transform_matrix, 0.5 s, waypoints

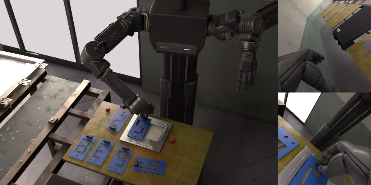R 367 -112 31, 0 0 -100, -98 18 0, 5, tips 13 30 104, 21 48 105, 4 48 105, -9 36 47, -19 35 42. L 447 280 394, 0 0 -100, -100 0 0, 81, tips 13 10 103, 18 -89 104, 3 -90 105, -11 -90 102, -24 -88 86. Base. Camera 1451 146 1221, -71 -18 -68, -22 98 -4
right matrix: -0.182 -0.983 0.000 0.367 -0.983 0.182 -0.002 -0.112 0.002 0.000 -1.000 0.031; gripper: 0.005; thumb: 0.013 0.030 0.104; index: 0.021 0.048 0.105; middle: 0.004 0.048 0.105; ring: -0.009 0.036 0.047; little: -0.019 0.035 0.042
left matrix: 0.001 -1.000 -0.002 0.447 -1.000 -0.001 -0.001 0.280 0.001 0.002 -1.000 0.394; gripper: 0.081; thumb: 0.013 0.010 0.103; index: 0.018 -0.089 0.104; middle: 0.003 -0.090 0.105; ring: -0.011 -0.090 0.102; little: -0.024 -0.088 0.086
base: 0.000 0.000 0.000

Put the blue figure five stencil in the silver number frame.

right matrix: -0.183 -0.983 0.001 0.366 -0.983 0.183 -0.002 -0.113 0.002 -0.001 -1.000 0.023; gripper: 0.000; thumb: 0.013 0.032 0.104; ring: -0.009 0.036 0.046; little: -0.018 0.035 0.042
left matrix: 0.001 -1.000 -0.001 0.447 -1.000 -0.001 -0.001 0.280 0.001 0.001 -1.000 0.394
